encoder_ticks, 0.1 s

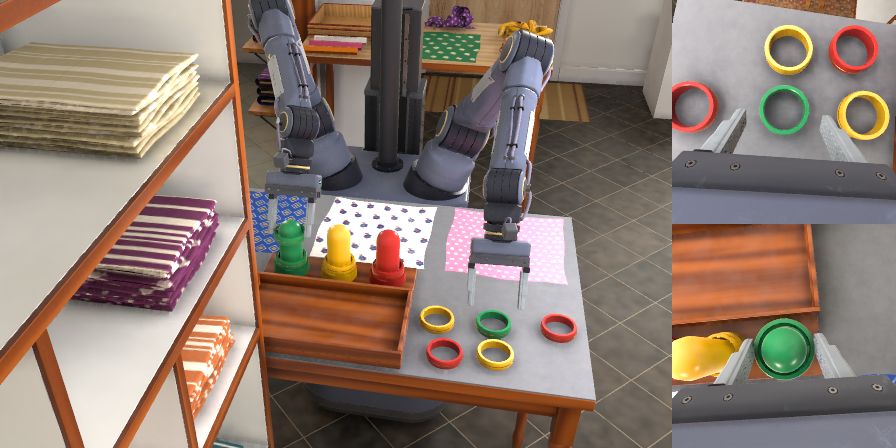R joints -30 23 -14 105 -39 34 42, 529 -129 114, 50 0 -87, 0 -100 0, 67. L joints 8 31 0 91 -32 28 15, 607 305 51, 50 3 -87, 5 -100 0, 85. Torso joints 399. Base. Camera 1716 233 940, -82 -18 -55, -20 98 -2
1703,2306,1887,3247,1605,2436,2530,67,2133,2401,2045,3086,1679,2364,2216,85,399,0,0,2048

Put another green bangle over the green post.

1704,2312,1882,3253,1599,2424,2536,57,2132,2410,2042,3082,1677,2358,2219,85,399,0,0,2048
